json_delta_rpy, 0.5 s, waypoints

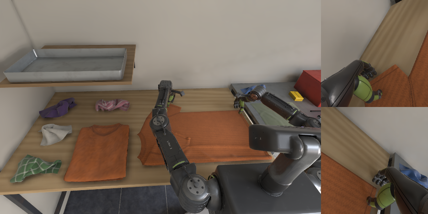R 640 -232 26, -6 0 -100, 100 0 -6, 44, tips 15 17 125, 21 76 125, 4 76 125, -12 77 122, -28 79 110. L 721 221 29, 1 10 -99, -88 46 4, 44, tips 15 -17 124, 21 -76 125, 4 -76 125, -12 -77 122, -27 -79 109. Base. Camera -200 354 777, 76 -6 -65, -6 -100 1

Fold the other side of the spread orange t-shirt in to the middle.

{"right": {"position": {"x": -0.3, "y": 0.7, "z": -17.0}, "thumb": {"thumb_x": 0.2, "thumb_y": -0.1, "thumb_z": 0.0}, "index": {"index_x": 0.0, "index_y": -0.7, "index_z": 0.0}, "middle": {"middle_x": 0.0, "middle_y": -0.5, "middle_z": 0.0}, "ring": {"ring_x": 0.0, "ring_y": -0.2, "ring_z": 0.0}, "little": {"little_x": 0.0, "little_y": -0.1, "little_z": 0.0}}, "left": {"position": {"x": 0.0, "y": -0.5, "z": -17.6}, "rotation": {"roll": -0.7, "pitch": 0.1, "yaw": -0.5}, "thumb": {"thumb_x": 0.2, "thumb_y": 0.1, "thumb_z": 0.0}, "index": {"index_x": 0.0, "index_y": 0.7, "index_z": 0.0}, "middle": {"middle_x": 0.0, "middle_y": 0.3, "middle_z": 0.0}, "ring": {"ring_x": -0.1, "ring_y": -0.5, "ring_z": 0.0}, "little": {"little_x": 0.0, "little_y": -0.5, "little_z": 0.0}}, "base": {"forward": -0.1, "left": 0.0, "turn_left": 0.0}}
